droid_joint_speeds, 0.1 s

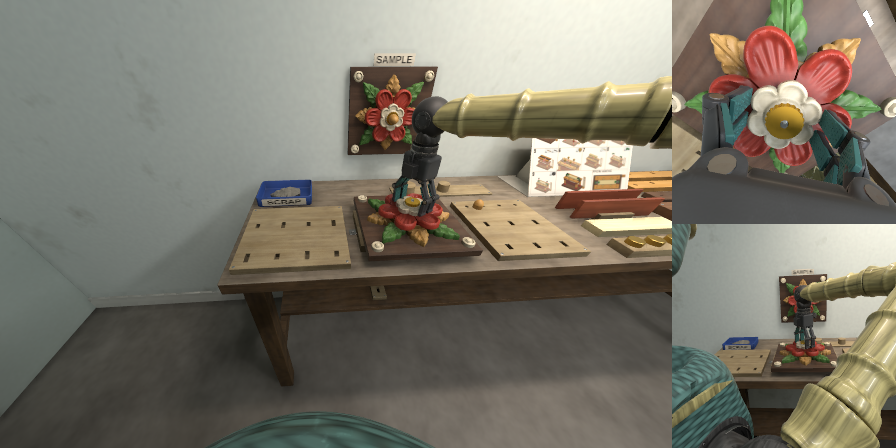R joints 125 26 65 96 -60 -81 -80, 737 -21 59, 0 -1 -100, -63 -78 0, 85. Torso joints 414. Camera 133 25 405, 76 24 -60, 30 -96 0

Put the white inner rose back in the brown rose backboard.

[-0.01, 0.00, -0.01, 0.02, -0.01, 0.03, 0.01, 0.40, 0.000]
